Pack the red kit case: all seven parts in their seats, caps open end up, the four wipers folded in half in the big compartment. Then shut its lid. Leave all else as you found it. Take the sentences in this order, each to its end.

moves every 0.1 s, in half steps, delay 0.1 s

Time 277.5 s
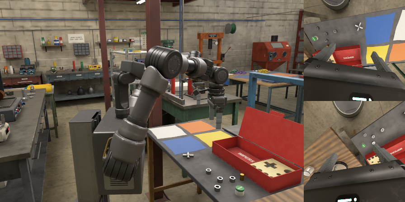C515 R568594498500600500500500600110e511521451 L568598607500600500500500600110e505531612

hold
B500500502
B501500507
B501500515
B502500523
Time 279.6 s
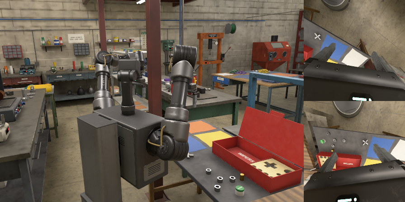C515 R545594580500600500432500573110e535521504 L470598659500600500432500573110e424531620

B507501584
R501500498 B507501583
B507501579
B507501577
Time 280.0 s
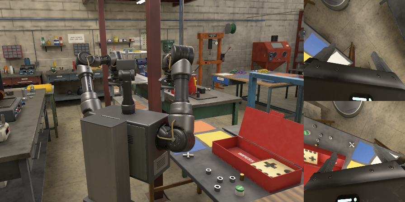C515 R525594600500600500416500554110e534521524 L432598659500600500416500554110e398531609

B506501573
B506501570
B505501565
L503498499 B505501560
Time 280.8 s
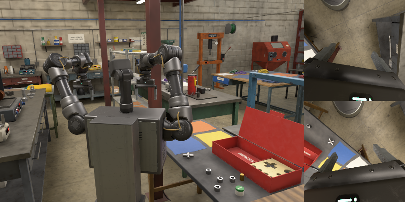C515 R488594620500600500402500520110e523521553 L380598641500600500402500520110e365531580

L502500501 B502500528
L502500501 B502500520
R503500499 B501500513
L504498500
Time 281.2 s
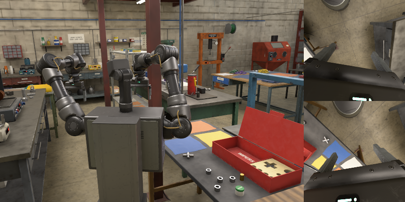C515 R480594622500600500401500512110e519521559 L371598635500600500401500512110e359531573

hold
R503498499
L500500500
hold
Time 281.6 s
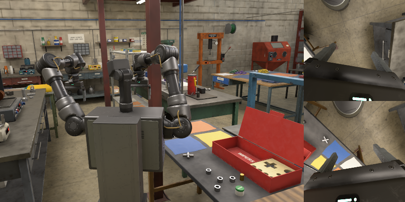C515 R480594622500600500401500512110e519521559 L371597634500600500401500512110e359531572

hold
hold
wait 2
R500494500 L500494500
R500484500e500484500 L500484500e500484500
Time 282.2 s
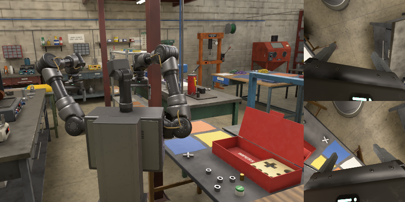C515 R479594622500600500401500512110e519521559 L371597634500600500401500512110e359531572

R500472500e500468500 L500470500e498470499
R501460498e502456501 L501458498e497458501
R501450498e500456500 L501450498e503454499
R501442498e499454497 L501444498e509450500
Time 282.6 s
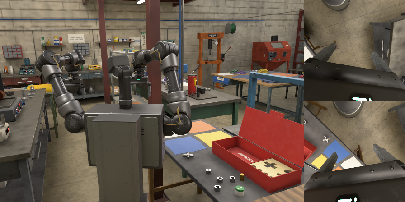C515 R479589622500600500401500512110e519515559 L370592634500600500401500512110e359526572

R500448500e499456497 L500448500e507452499
R500456500e498456499 L500454500e502456501
R500458500e500456500 L500458500e500456500
R500456500e500456500 L500458500e500456500
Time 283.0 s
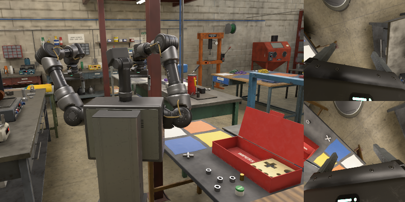C515 R479578622500600500401500512110e519506559 L371581634500600500401500512110e360516572

R500458500e500456500 L500458500e497458501
R501458498e500456500 L502456501e497458501
R503458499e500456500 L500458500e500458500
R502456501e500456500 L500456500e500456500
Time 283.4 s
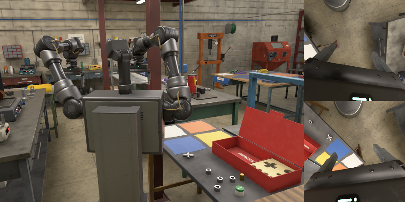C515 R479569622500600500401500512110e519497559 L370573634500600500401500512110e360507572

R500454500e500456500 L501454498e500456500
R500458500e500456500 L501458498e498458499
R500456500e500456500 L500458500e500456500
R501456498e500456500 L500456500e500456500
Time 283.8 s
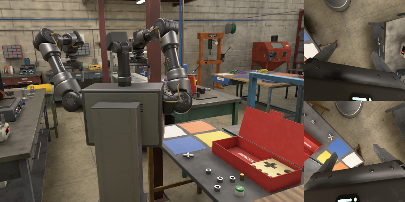C515 R479560622500600500401500512110e519488559 L371564634500600500401500512110e360498572

R500456500e502456501 L500456500e500456500
R500466500e503458503 L500464500e493462501
R500476500e502464505 L500476500e490470502
L500488500
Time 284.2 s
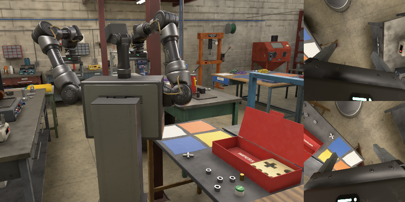C515 R479552622500600500401500512110e519479559 L370555634500600500401500512110e360489572

hold
hold
hold
L503498499
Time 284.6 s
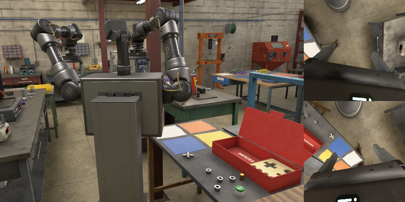C515 R479551622500600500401500512110e519477559 L370554635500600500401500512110e359487572

hold
hold
R500498500 L496498498
L492498494501500498500
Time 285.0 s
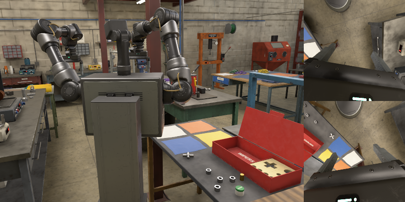C515 R479551622500600500401500512110e519477559 L371554634500600500401500512110e359487572

L483498488501502498500
L475496482502502496500
L469496477502504495500e477498468
L464498473503504493500e474500462
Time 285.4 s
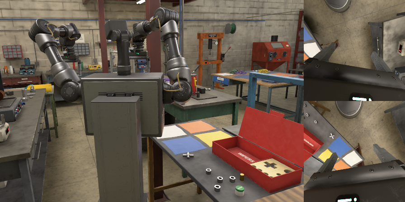C515 R479551622500600500401500512110e519477559 L367553632501600501401501513110e356488569

L460500467503504493500e467504456
L458502461502506490500e461508451
L456506458503508488500e457512445
L454512452504510486500e454518442
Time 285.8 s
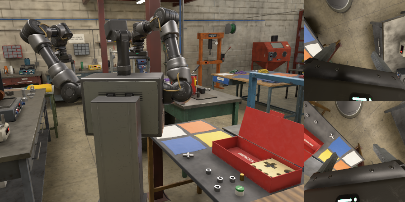C515 R479550622500600500401500512110e519477559 L360553626507600503402507516110e350488560

L455518449505512485500e451524438
L460524447506514483500e448532435
L466532445507516479500e446540436
L475540445508520477500e446548436
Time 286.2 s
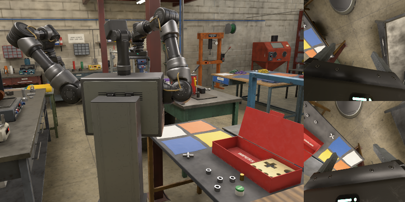C515 R479550622500600500401500512110e519477559 L351557616519598505405517525110e339493547

L483548446509524476500e446554440
L494554451510528474500e445564446
L505562456513532471500e443576452
L514570465518538471500
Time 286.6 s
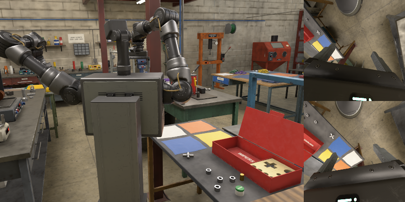C515 R479550622500600500401500512110e519477559 L347567605537593507414531541110e328505535

L523580473524546471500
L537588486530554472500e450608490
L551592499538562474500e453620512
L567596513546570477500e460624535
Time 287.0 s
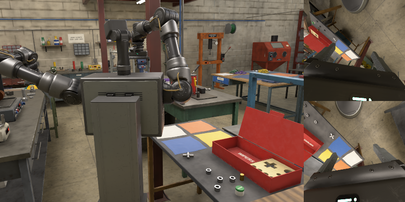C515 R479550622500600500401500512110e519477559 L351582599557582507439537571110e317525529

L581594524553576480500e472616556
L598590531558580483500e482614573
L610578535562584484500e493602592
L619564532566586486500
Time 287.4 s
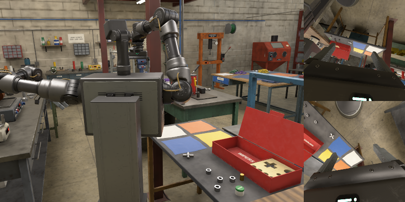C515 R479550622500600500401500512110e519477559 L367602603571570500490510599110e310549539

L627554529568588487500e517574611
L625544524569588489500e532554613
L622532521570590490500e543528618
L615526513570590492500e547504618
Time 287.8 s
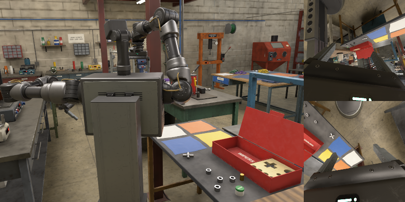C515 R479550622500600500401500512110e519477559 L392614610573567486548464580110e313565562

L608520505568592496500e559490617
L594516501566590499500e565474609
L578514498564588500500e563456597
L562514500561588501500e568446586
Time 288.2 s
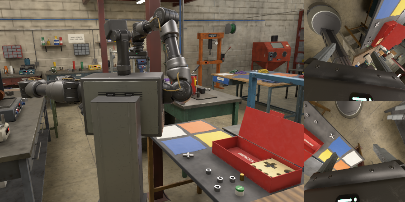C515 R479550622500600500401500512110e519477559 L414619612562574475578438512110e325564586

L548510500555586505500e572438579
L534508502551582508500e573430566
L522506505548578511500e568424553
L511504509543574511500e569422540
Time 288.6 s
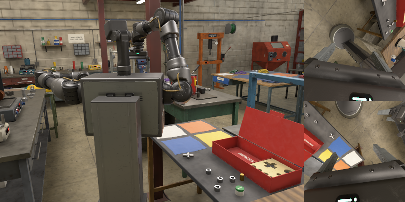C515 R479550622500600500401500512110e519477559 L425621612543586474565450443110e339551602

L501502512538570513500e567424531
L492500512533564515500e563426522
L486498516529558518500e559430516
L484494517526550516500e554436507
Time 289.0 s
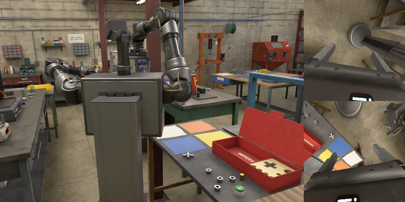C515 R479550622500600500401500512110e519477559 L426622614524596483529476407110e353536609

L483492519523544517500e549440503
L482492516518538515500e542448499
L482492516516534514500e534460498
L485492513512526512500e528466497
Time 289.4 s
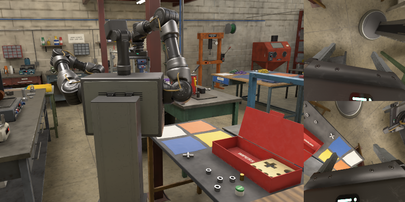C515 R479550622500600500401500512110e519477559 L422621618508599494499494400110e362523610

L489492510508520510500e526470496
L492494507506512507500
L494496504503506503500
hold
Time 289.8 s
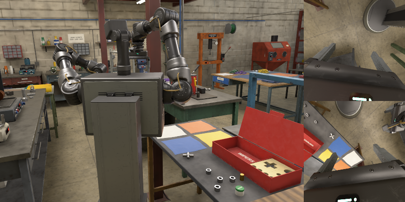C515 R479550622500600500401500512110e519477559 L420619620501600500484500401110e367518609

hold
hold
hold
L503500499
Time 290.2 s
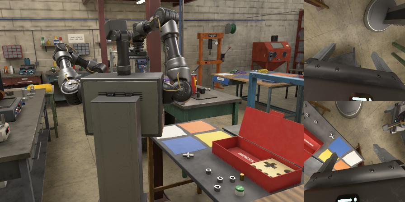C515 R479550622500600500401500512110e519477559 L419619620500600500483500401110e367517609

Le513482495
Le527462488
Le536450483
Le541450483
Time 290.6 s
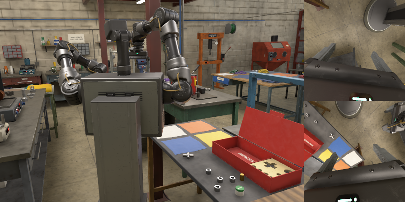C515 R479550622500600500401500512110e519477559 L419619620500600500483500401110e370514608

Le543452482
Le543456482
hold
hold
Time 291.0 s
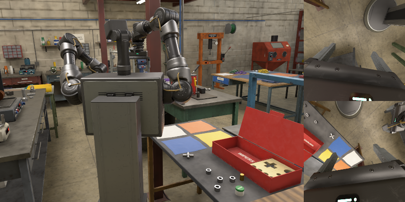C515 R479550622500600500401500512110e519477559 L419619620500600500483500401110e378504605

hold
hold
B503500501
B511500503
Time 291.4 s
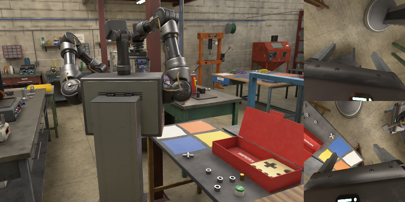C515 R479550622500600500401500512110e519477559 L419619620500600500484500401110e379503605

B523500505
B535500508
B545500511
B553501513
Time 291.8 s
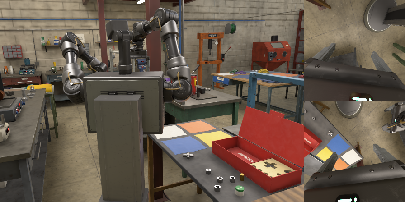C515 R479550632500600501400500510110e519477569 L419618629500600501485501401110e379503612

B559501514
B565501515
B567501515
B567501515
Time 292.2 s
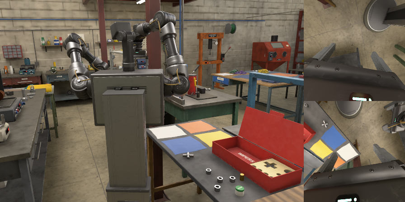C515 R476550659500600500400500506110e519477596 L416619654500600500490500401110e377503633

B566501515
B561501514
B555501513
B548500511
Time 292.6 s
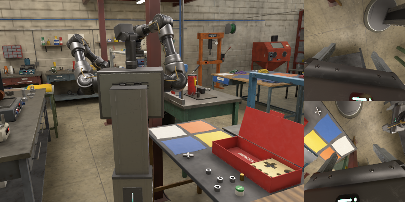C515 R472551688500600500400500501110e518477625 L412619679500600500494500400110e374503656

B538500508
B527500507
B516500505
B506500501
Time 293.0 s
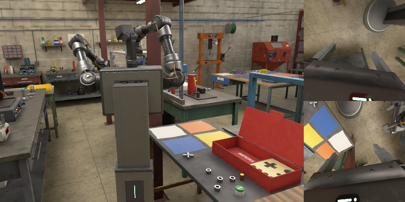C515 R469551703500600500400500499110e516477644 L410619693500600500496500400110e372503671

B502500494
B503500485
B505500475
R506502507 L504502506 B507500466
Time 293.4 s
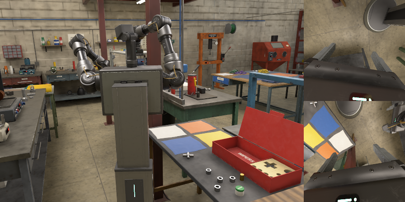C515 R471550702500600500400500501110e517477645 L412619694500600500494500400110e373503674

B509500458
B510500450
L503498499500502500500 B512499443
R502498495 B513499437
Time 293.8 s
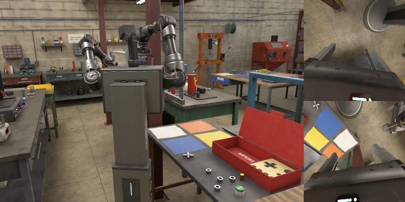C515 R487551707500600500401500514110e524477643 L427619706500600500481500402110e384503689

L503498499 B514499433
B515499428
R504502502 B517499423
L502500501 B518499418
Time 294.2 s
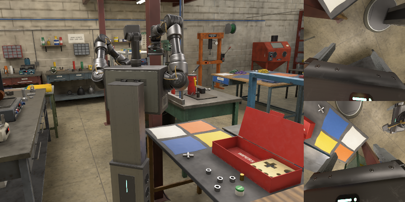C515 R511550706500600500406500534110e534477637 L453619718500600500460500408110e406503710

B518499418
B518499416
B517499416
B517498416
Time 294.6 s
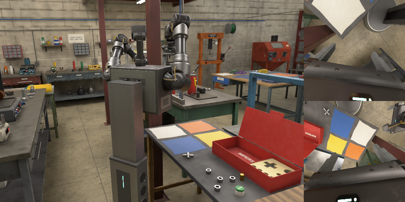C515 R540551701500600500417500556110e545477628 L486619727500600500439500421110e439503729

B517498418
L501500498 B517499422
B516499427
B515499430
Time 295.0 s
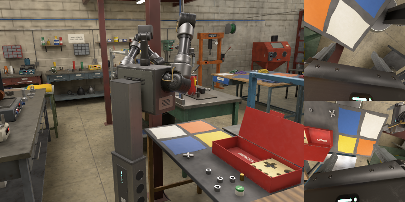C515 R566551688500600500433500574110e553477616 L519619726500600500422500437110e474503740

B514499434
B513499441
L496498498 B511499448
B509499456
